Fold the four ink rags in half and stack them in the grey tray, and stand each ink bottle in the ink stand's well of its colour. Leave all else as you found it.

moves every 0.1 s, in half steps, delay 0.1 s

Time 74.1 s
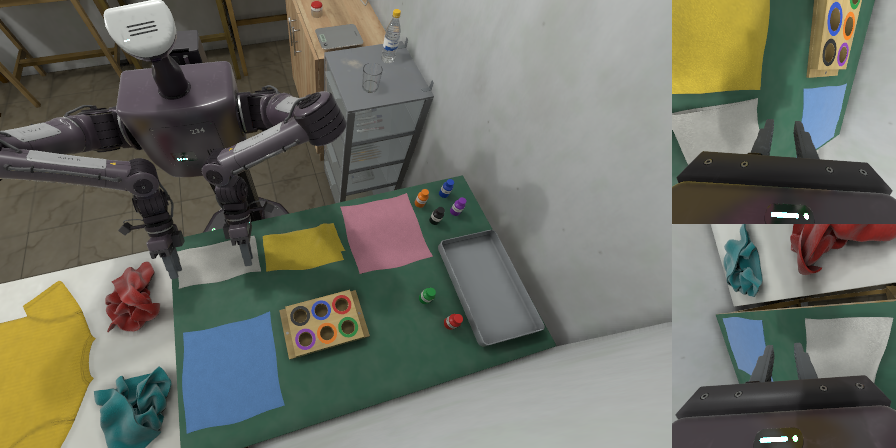C563 R397729322512580441485560578028e329633349 L447729332512580441515440422028e500634382

R517518430526498507510 L515518433526498507510
R518520423530498507500 L516520427528498508500e507524488
R519520424529498506514 L518520428529498506504e490520477
R518518426529498506500 L516518427529498506500e478522468
R517516425529498506504 L516516427528498508504e467524460
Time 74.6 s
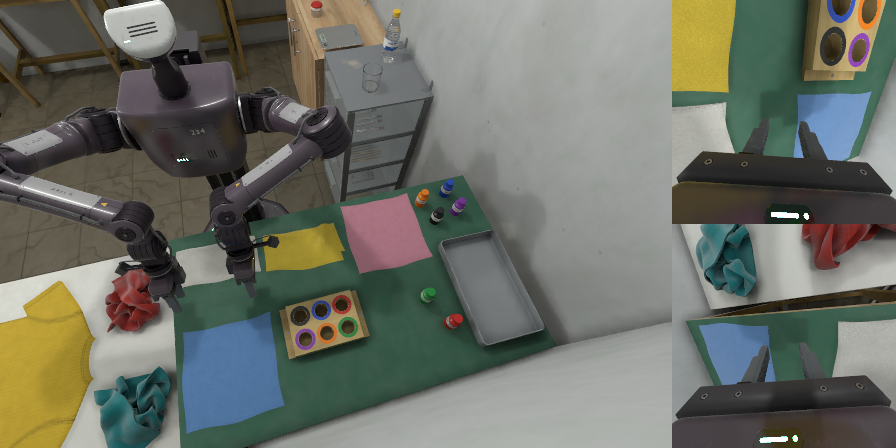C563 R402734301507593465480535591042e331640344 L451734312508593465520464409042e500641377

R518516423529498506500 L516516427528498508500e454526453
R517516425528498508504 L515516429529498506504e441530449
R516516431526498507500 L515514433527498505500e428530448
R516512436522500505500e605532490 L516512440524498506500e418532450
R512508443520500504500e608540496 L512510447520498506500e412534456
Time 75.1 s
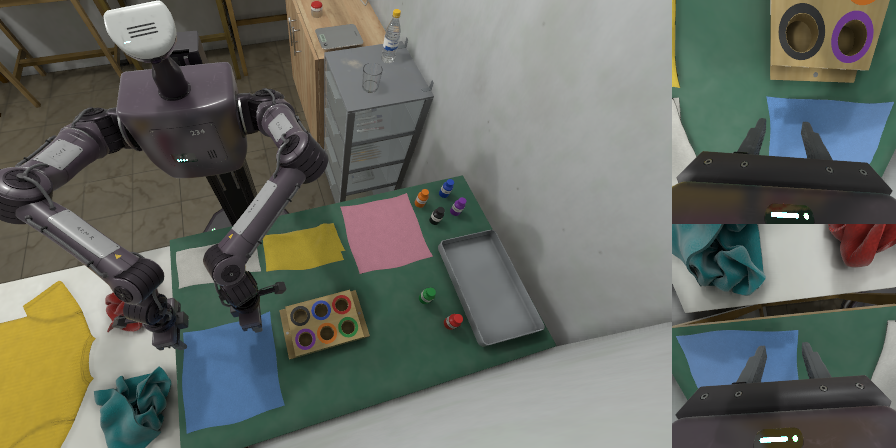C563 R406740281502600492477509597050e354647339 L455739292502600492523491403050e483648365

R509504453516500504500e605558499 L509506457516498504500
R508502472510500503500e579556501 L506500471510500503500
L501498489
R499496502
R497496505498500499500
